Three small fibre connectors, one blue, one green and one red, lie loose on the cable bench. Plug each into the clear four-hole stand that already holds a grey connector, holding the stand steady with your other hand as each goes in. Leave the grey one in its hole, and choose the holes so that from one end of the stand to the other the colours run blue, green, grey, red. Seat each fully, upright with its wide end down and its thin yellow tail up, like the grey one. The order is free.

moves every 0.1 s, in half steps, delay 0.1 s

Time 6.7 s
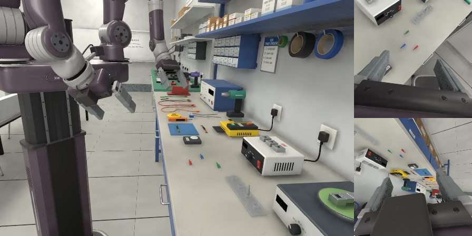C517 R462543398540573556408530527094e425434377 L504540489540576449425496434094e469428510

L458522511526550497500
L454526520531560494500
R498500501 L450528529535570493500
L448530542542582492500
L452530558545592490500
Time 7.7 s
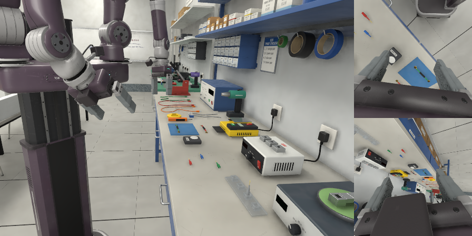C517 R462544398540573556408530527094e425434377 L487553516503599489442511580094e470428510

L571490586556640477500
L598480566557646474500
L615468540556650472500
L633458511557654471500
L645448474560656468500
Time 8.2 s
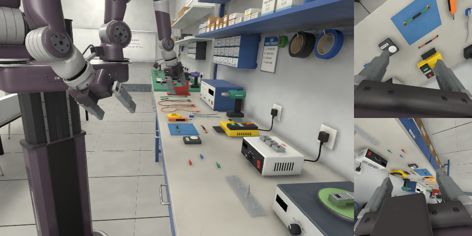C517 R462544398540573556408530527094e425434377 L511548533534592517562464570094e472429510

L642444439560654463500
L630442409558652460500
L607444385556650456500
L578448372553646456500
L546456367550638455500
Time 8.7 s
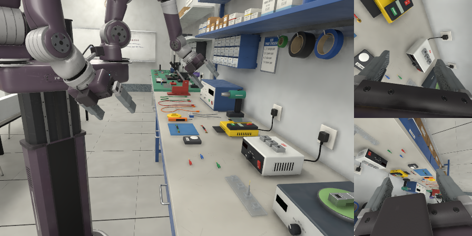C517 R462544398540573556408530527094e425434377 L546534511569571483548438437094e477431507

L518464372545632453500
L494472381537624456500
L473480398532614459500
L460488415526604462500
L455494434520592467500
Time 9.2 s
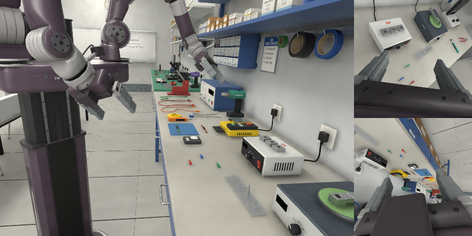C517 R462544398540573556408530527094e425434377 L547527481547562437438472427094e483433504

L453498451515580473500
L455500466510568478500
L461500476509556483500
L469500483506542487500
Re502500499 L478500490504528491500e500508493
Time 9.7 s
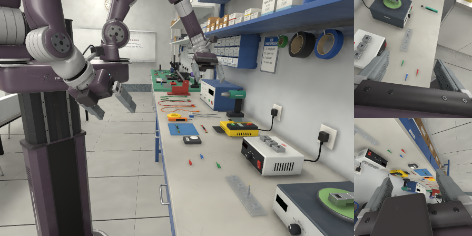C517 R462544398540573556408530527094e425434377 L536528470515564424403497478094e487435502

L486498496502514496500
L492498498500506500500
hold
hold
hold
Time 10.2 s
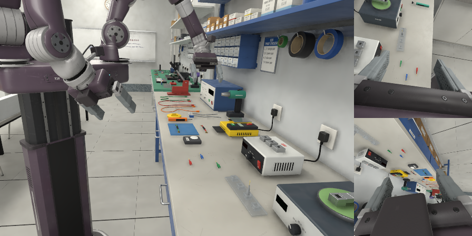C517 R462544398540573556408530527094e425434377 L534528469509564424401500488094e487436501

hold
L496496500
L493496500
hold
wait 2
R509494499494496494497 L498512501500500500469
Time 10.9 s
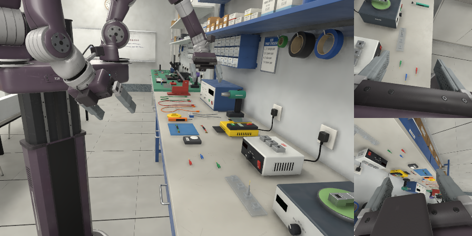C517 R462544398540573556408530527094e425434377 L534527469509564424401500488094e487436501

R523490500491490489500 L498528501500500500460
R539488500486484483494 L496534500500500500460
R549484502481480479488 L497530499500500500483
R554482501479480475500 L498516501
R556484500479480475494
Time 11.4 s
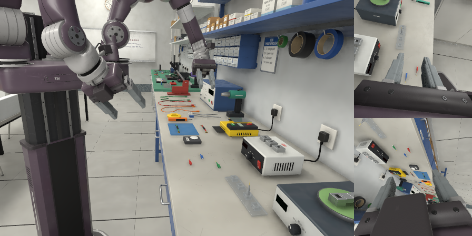C517 R472541398543574552411544511079e427433381 L534535469509564424401499488038e490440502

R556486500477478476500
R556486500475478477493
R556484500475478477500
R556486500475478477494
R556488500475480477500
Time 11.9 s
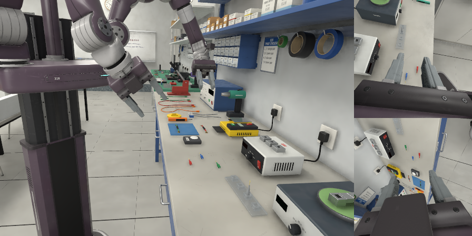C517 R488538398549575545423561481060e431433387 L534535469509564424401499488038e490441502

R555488499476480479494
R555488499475478480500
R555488499474478478494
R556488500474480478500
R555488499473480481494
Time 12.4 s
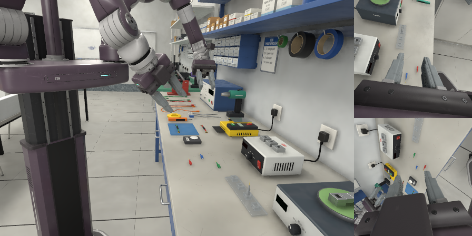C517 R504535398555574538443567452048e435435391 L534535469509564424401499488038e490441502

R555488499471480482500
R556490500471478482496
R555492499471478482500
R555490499472480484500
R555490499472480484500
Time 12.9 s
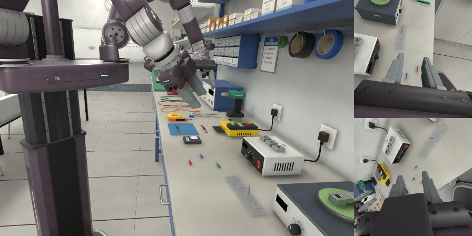C517 R520534398560574531466558426038e440439394 L534535469509564424401499488038e490441502

R556490500469480483500
R555492499470480485500
R555492499469478486500
R555492499469480486500
R555492499469480486500
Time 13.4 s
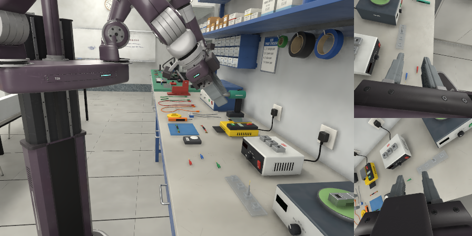C517 R536532398564573523490538408038e445445397 L534535469509564424401499488038e490441502

R555494499470480487500
R555496499470480487500
R553496500470480487500
R550496499471482489500
R538496499477486492500
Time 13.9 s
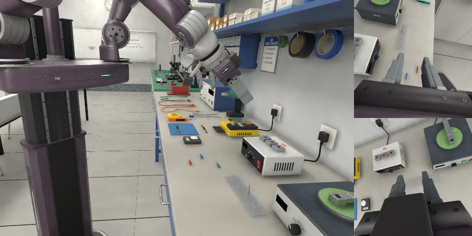C517 R551531398568572515511511401038e452453400 L534535469509564424401499488038e490441502

R524498498484490493500
R511498498491496496500
hold
hold
hold
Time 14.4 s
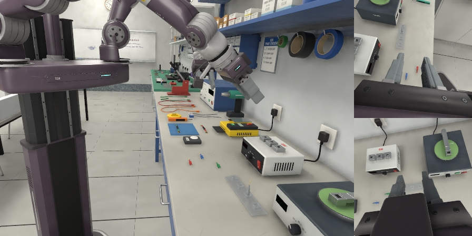C517 R557531398569571512517500402038e455458401 L534535469509564424401499488038e490441502

hold
hold
R494496497
R492496498
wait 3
R497500499 L497500499
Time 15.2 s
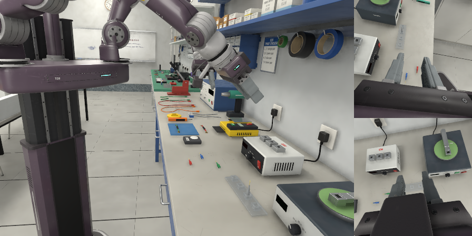C517 R556531398570571512517500401038e455457401 L534535469509564424401499488038e490441502

R497506499e502510499 L497506499e500510500
R496516500e502518499 L496516500e500518500
R495524499e500528500 L496524500e500526500
R496532500e500536500 L497532499e500536500
R496540500e502544499 L497540499e502542499
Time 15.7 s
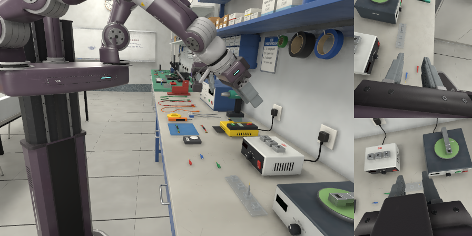C517 R556535398569571512517500402038e455461401 L534539469509564424401499488038e490444502

R496546500e502548499 L497546499e504546500
R497550499e503552498 L497550499e505550501
R497546499e502548499 L497544499e503546501
R495538499e502544499 L497540499e500542500
R495540499e500544500 L496540500e500544500
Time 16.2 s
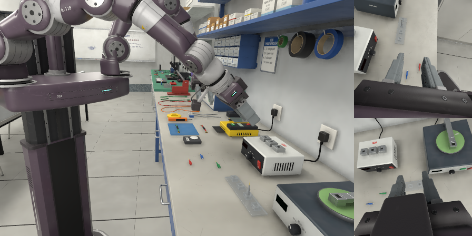C517 R556548398569571512517500402038e455473401 L534551469509564424401499488038e491457502

R496544500e502548499 L496542500e500546500
R496542500e502546499 L497542499e503544501
R497538499e500544500 L497540499e502542499
R497538499e502544499 L497540499e500542500
R496540500e502544499 L497538499e500542500
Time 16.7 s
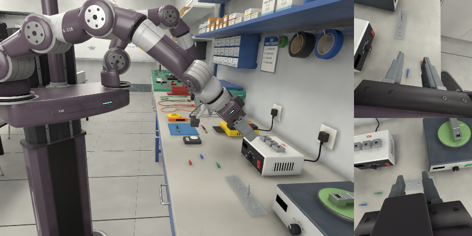C517 R556559398570571512517500402038e455485401 L534563469509564424401499488038e491468502

R496540500e502544499 L497538499e500542500
R496538500e500544500 L496538500e500542500
R496538500e500544500 L497540499e500542500
R496542500e502546499 L497542499e500544500
R497542499e502546499 L497542499e501544502
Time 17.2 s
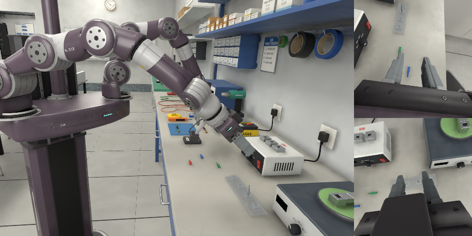C517 R556571398569571512517500402038e455496401 L534575469509564424401499488038e490480502

R496540498e502544499 L498540501e501542502
R496538498e502542499 L497538499e501542502
R496534500e500540500 L497534499e500538500
R496540500e500544500 L497538499e500542500
R496540500e502546499 L496540500e500544500
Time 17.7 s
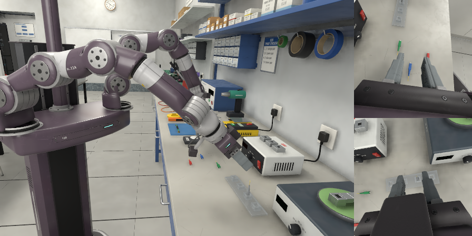C517 R556582398569571512517500402038e455507401 L534586469509564424401499488038e491491502

R497542499e502546499 L497542499e500544500
R497540499e502544499 L498542501e503544501
R496538500e502542499 L498538501e503540501
R497532499e500538500 L497532499e497536499
R497524499e500534500 L497522499e495530499
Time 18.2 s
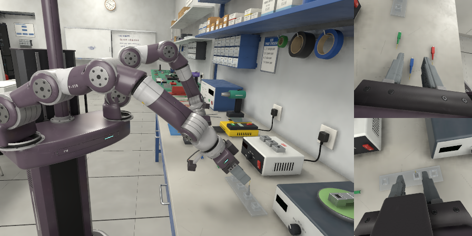C517 R556593398569571512517500402038e455519401 L534597469509564424401499488038e491503502

R496514500e500522500 L497514499e497520499
R496504500
hold
hold
hold
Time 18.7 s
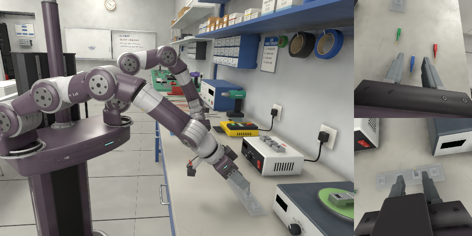C517 R556597398570571512517500402038e455523401 L534601469509564424401499488038e490507502

hold
R508514498 L495510491502500499488
R520528495500500500497 L494520482499502498485
R523534496 L495524484
R521532497 L498522492500500500500
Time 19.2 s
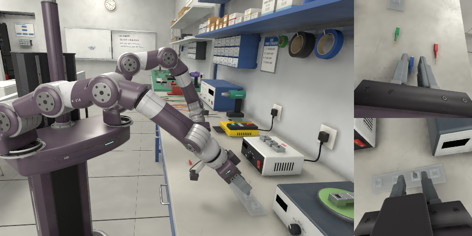C517 R559601397569571512517500402035e457528400 L534604467509564424401500488023e491508501

R516524500 L496518498
R508518502501500497500 L496514500
R503508501 L496508500
L497502499500500500497
R497498499
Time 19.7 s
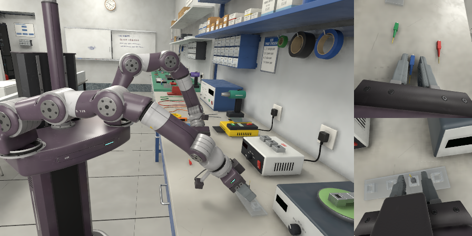C517 R563607397570571512517500402035e460537400 L533608466509564424401500488023e493512501

R497498499500500500481 L498498501500500500480
hold
L497498499
hold
hold
hold
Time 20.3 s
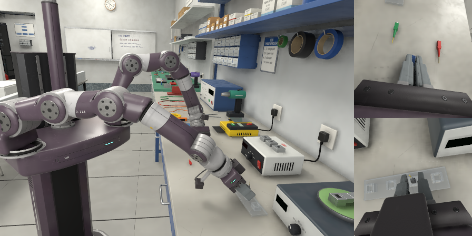C517 R563607397569571512517500402022e460537400 L533608466509564424401500488008e493512501

R480496505500498500500 L497474499
R459496510500494500500 L496454498502498503500
R442496511500494500500 L491458489503492517500
R434496510500494500500 L489474481504488528500
R434498513500492500500 L489484476505486532500
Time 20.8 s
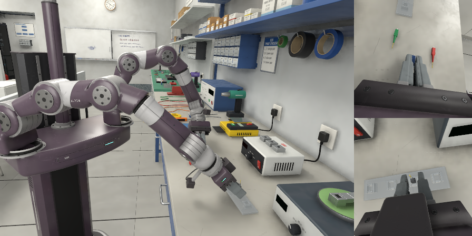C517 R554607399569571514521500402022e457530400 L533601465506566425402491484008e490506500

R433500516501492502500 L489486476506484534500
R434498517501492502500 L487488477508484534500
R434498517500492500500 L487490477510484533500
R433498516500492500500 L488490479509484532500
R433500516500490500500e466474501 L487490477509482532500e504498491
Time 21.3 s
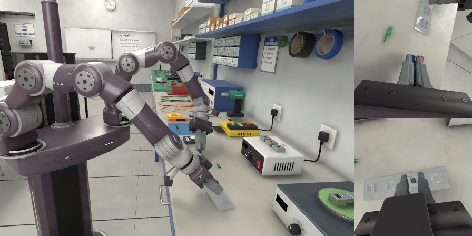C517 R537607403568570519527500404022e446521401 L530599459494572431412463469008e490502494

R436500516500490500500e467478503 L487490477512482532500e502496480
R437502515500492500500e464484505 L488490479514484531500e505496481
R447502512498494501500 L488490479514484531500e505496481
R458504511498494501500 L487492477514482531500e505498481
R476504507 L489492476515482530500e509496479
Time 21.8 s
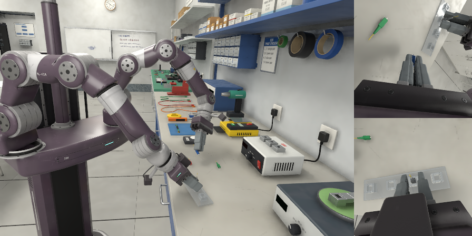C517 R522607407567570523533500406022e436516402 L527596453482576437433444451008e491501489

L490492478517482529500
L488494479516482528500
L488494479516482528500
L488492479519482528500
L488492479520482527500
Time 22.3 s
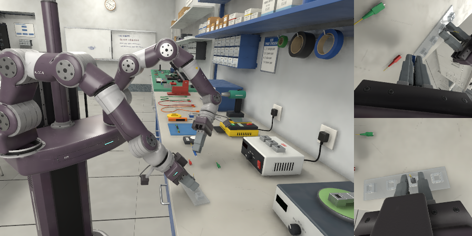C517 R520607407567570524534500406022e435515402 L525595447470579446460438432008e493500483

L487494477520480527500
L487494477519480526500
L488494479521482525500
L488494479523482524500
L488494479523480524500
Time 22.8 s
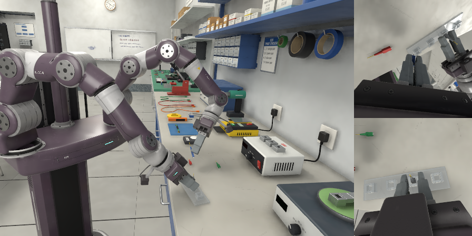C517 R520607407567570524534500406022e435515402 L522594442458580456488447416008e495501477

L488494479523480524500
L490496478525482523500
L489496476526482522500
L488496479525480520500
L488496479525480520500
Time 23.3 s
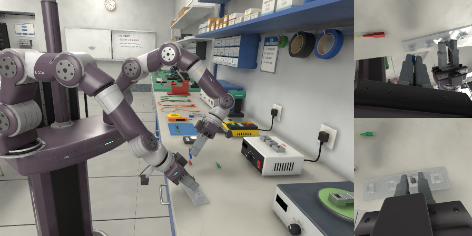C517 R520607407567570524534500406022e435515402 L519593436448579467513469406008e497504471

L488498479527480519500
L488500479527480519500
L481508483525482516500
L476518486520486511500
L474524492
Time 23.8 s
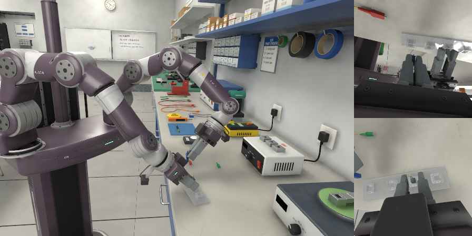C517 R520607407567570524534500406022e435515402 L516594431440576477532497405008e499507465

L477524500
L485514502500500500500
hold
hold
hold
hold
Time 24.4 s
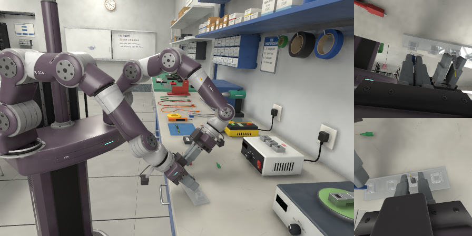C517 R520607407567570524534500406022e435515402 L512599431439576478534500406008e499509463

hold
hold
L500498500
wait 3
L497504502
L494508506
L496510505
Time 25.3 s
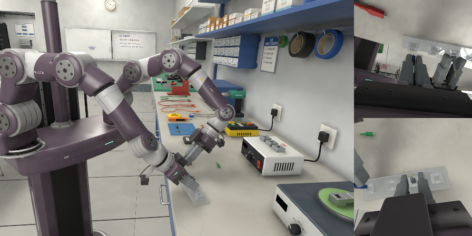C517 R520607407567570524534500406022e435515402 L512599431439576478534500406008e499509463

L499510503
L498512501
L497512499
L497512499
L498514501
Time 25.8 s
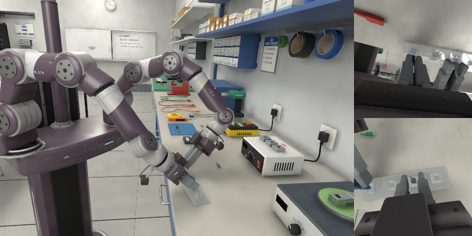C517 R520607407567570524534500406022e435515402 L512603432439576478534500406008e500511463

L498512501
L497510499
hold
L497502499
hold
hold
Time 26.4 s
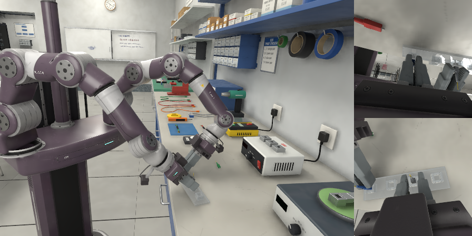C517 R520607407567570524534500406022e435515402 L512605432438576478534500406008e502513463

L497502499502500499515
L497502499502500499510
hold
hold
L504492502
L516478507
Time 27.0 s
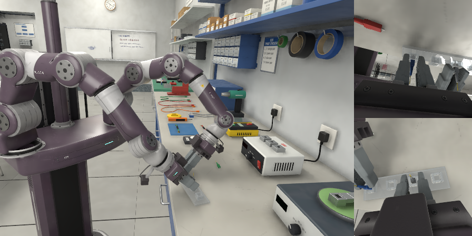C517 R520607407567570524534500406022e435515402 L512605432439576478534500406018e501513463

L522468510495502496503
L521466513487506494500
L515472514480512489500
L507484512475518484500
L502492511474520483504
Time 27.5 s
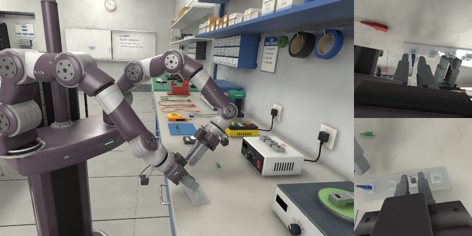C517 R520607407567570524534500406022e435515402 L517599435441577474529490405021e501509466

L500494512476520482500
L500496512475518480500
L498496513475518480500
L498496513476520479504
R497504499501500502500 L500496512475520477500
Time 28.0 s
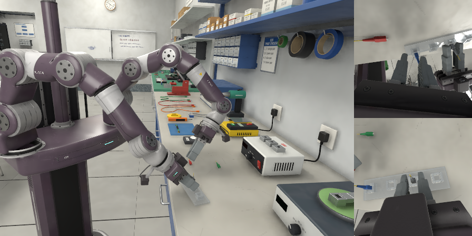C517 R520607407567570524534500406022e435515402 L518598438450579464509463407025e498505471

L499498510475518477500
L500498512477518476500
L502498511479518475503
L502498511479518475500
L499498510478518474500
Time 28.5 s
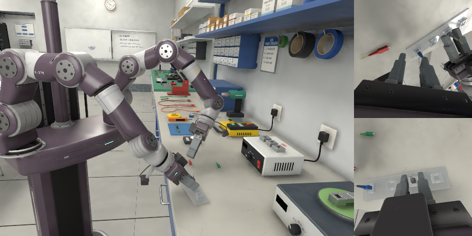C517 R520607407567570524534500406022e435515402 L518597441461580454483444419032e494501476

L500498512480518473500
L500500512482518473504
L500500512482518473500
L499498510483518471500
L499500510483518471500
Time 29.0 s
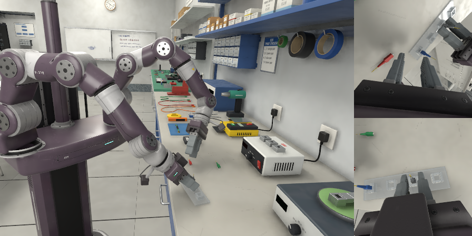C517 R520607407567570524534500406022e435515402 L519598444472578444455438435036e490499481

L500500512485518470500
L500500512485518470500
L500500512485518470503
L500500512486516469500
L498500513488516468500
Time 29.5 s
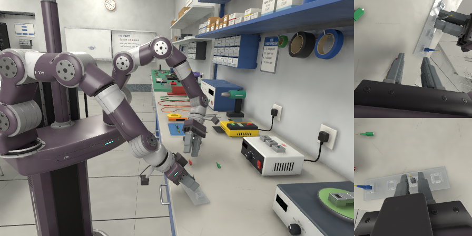C517 R520607407567570524534500406022e435515402 L519598447485575436429446454039e487498485

L498502513489516469500
L500502512491518468500
L502502511490518467500
L500502512490516467500
L498504513493516467500
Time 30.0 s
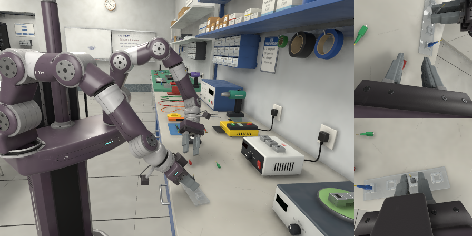C517 R520607407567570524534500406022e435515402 L520599450497571429410467471039e484500489

L498504513494516466500
L499504510494514466500
L501504509496512472500
L499504505498510480500
L498502504497506488500
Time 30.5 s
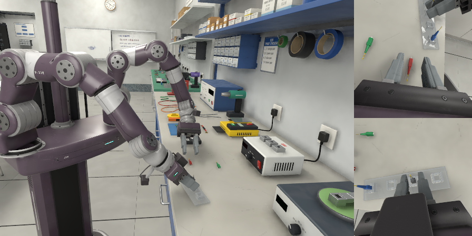C517 R520607407567570524534500406022e435515402 L520600454508565425401494485039e482502493

hold
hold
hold
L499510494502500499488
L498522489502502499484
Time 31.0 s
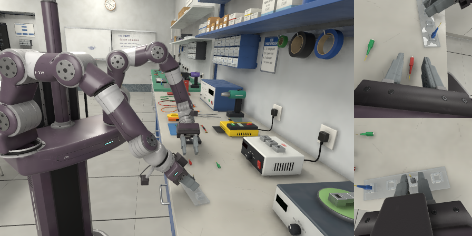C517 R520607407567570524534500406022e435515402 L520601454509564424401500488039e481503493

L498524489500502500500
L497522495
L497518499
L497514499
L497508499
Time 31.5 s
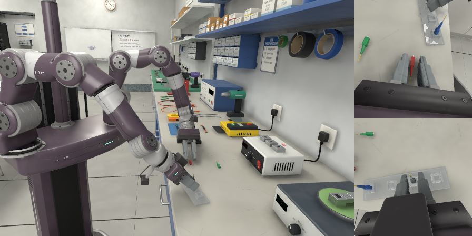C517 R520607407567570524534500406022e435515402 L520607452509564424401500489023e485507493

L497502499500500500497
hold
L497498499500500500477
hold
hold
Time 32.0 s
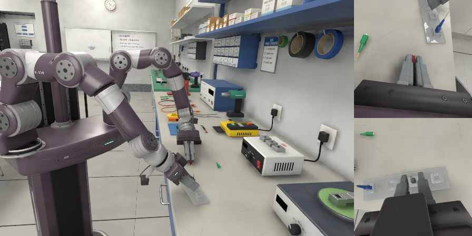C517 R520607407567570524534500406022e435515402 L520608452509564424401500488008e486508493

hold
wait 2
L499476498
L500458496502498503500
L499460487504494514500
L501472474503488526500
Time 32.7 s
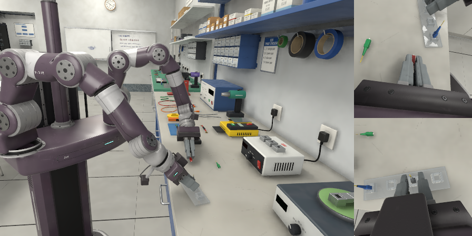C517 R520607407567570524534500406022e435515402 L520603452508565425401498487008e483505492

L503482468505486532500
L503486468505484532500
L503488468506484531500
L503488468507484533500
L503490468509484532500
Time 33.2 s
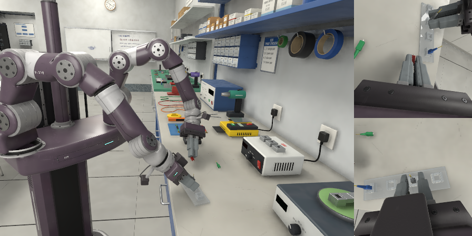C517 R520607407567570524534500406022e435515402 L522599444498570429408470473008e484500486

L503490468509484532500
L501490469511484531500
L501490469511484531500
L501492469513482530500
L502492471512482528500
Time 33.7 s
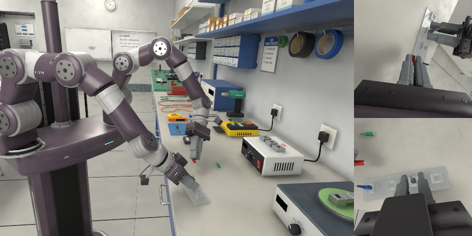C517 R520607407567570524534500406022e435515402 L523597435485575435426448457008e488499480

L502492471512482528500
L501492469514484529500
L501492469516484528500
L501492469516482528500
L501492469516482528500
